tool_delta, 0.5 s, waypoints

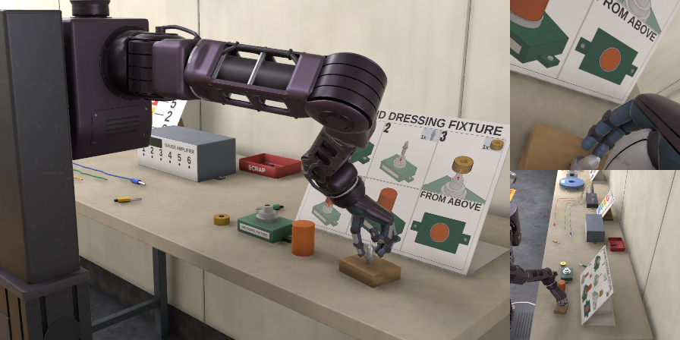R 214 422 1049, 0 100 0, 99 0 17, 21, tips 13 23 105, 20 56 106, 5 56 105, -8 34 55, -18 33 50. Base. Camera 1322, 0 25 97, 100 0 0

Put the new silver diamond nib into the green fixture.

R500500500500500500479t500510500i500489500m500491500r500500500l500500500 B500500500
